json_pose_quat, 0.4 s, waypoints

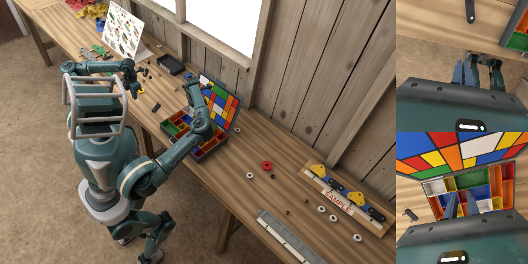R 564 23 156, 21 -1 -98, 1 -100 1, 21. L 350 318 178, 0 1 -100, -1 -100 -1, 3. Base. Camera -172 -774 1274, 43 47 -77, 74 -67 1
{"right": {"position": [0.564, 0.023, 0.156], "rotation": [0.003, 0.994, 0.005, 0.105], "gripper": 0.021}, "left": {"position": [0.350, 0.318, 0.178], "rotation": [0.003, -1.000, 0.003, 0.001], "gripper": 0.003}, "base": [0.000, 0.000, 0.000]}

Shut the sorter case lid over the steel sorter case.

{"right": {"position": [0.625, 0.013, 0.253], "rotation": [0.004, 0.958, 0.004, 0.286], "gripper": 0.079}, "left": {"gripper": 0.006}}
